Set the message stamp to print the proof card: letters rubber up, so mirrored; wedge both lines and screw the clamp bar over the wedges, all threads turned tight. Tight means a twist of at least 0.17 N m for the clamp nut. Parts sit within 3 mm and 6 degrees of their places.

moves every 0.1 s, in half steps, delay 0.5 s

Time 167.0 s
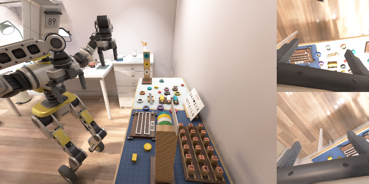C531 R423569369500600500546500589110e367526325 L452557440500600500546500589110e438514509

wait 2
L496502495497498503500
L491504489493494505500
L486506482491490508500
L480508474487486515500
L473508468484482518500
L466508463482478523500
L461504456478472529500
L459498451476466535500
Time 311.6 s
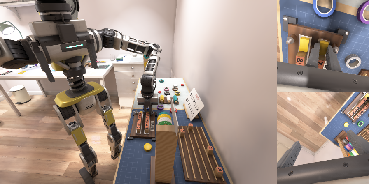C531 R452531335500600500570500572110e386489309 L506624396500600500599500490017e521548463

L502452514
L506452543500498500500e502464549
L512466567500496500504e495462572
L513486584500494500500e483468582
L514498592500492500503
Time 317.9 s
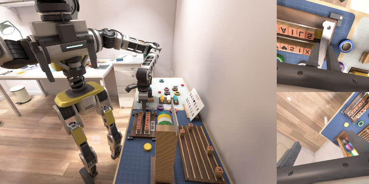C531 R452531335500600500570500572110e386489309 L501617398500600500510500599017e521547466

L500514500
L500514500
L500508500
hold
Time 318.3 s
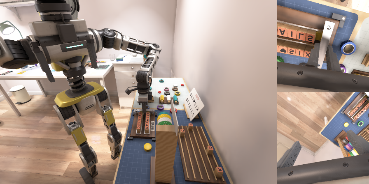C531 R452531335500600500570500572110e386489309 L501619398500600500510500599017e520549465

hold
L500500500500500500510
L500500500500500500504
L500486500
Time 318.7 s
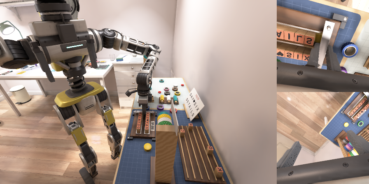C531 R452531335500600500570500572110e386489309 L501622398500600500510500599017e520550465

L500460500
L510450517500510500500e508466523
L524462550500526500500
L536478576500540500504
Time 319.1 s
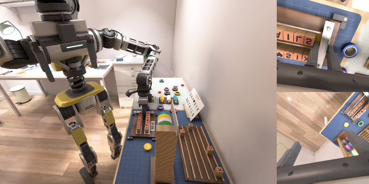C531 R452531335500600500570500572110e386489309 L501623398500600500510500599027e520550465

L541492589500548500500
L544498594500552500500
L545500596501554502500
L544500594502554499505
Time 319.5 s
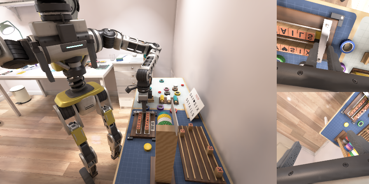C531 R452531335500600500570500572110e386489309 L502615401500600500516500599021e521544471

L544502594502552499500
L544502594500552500500
L546500594500554500500
L546500594502554499504
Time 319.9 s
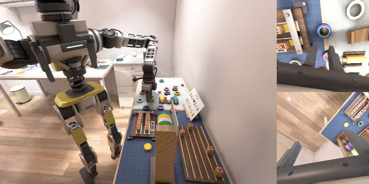C531 R452531335500600500570500572110e386489309 L511613421500600499551501586025e514534492

L544500594502552499500
L541506589500550500500
L536520576500544500500
L525530552500530500500
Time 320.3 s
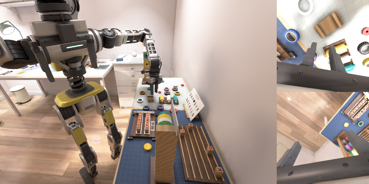C531 R452531335500600500570500572110e386489309 L521613442500600499580500560030e504525506

L513536525502516499500
L505530507502506499503
L500514500
hold
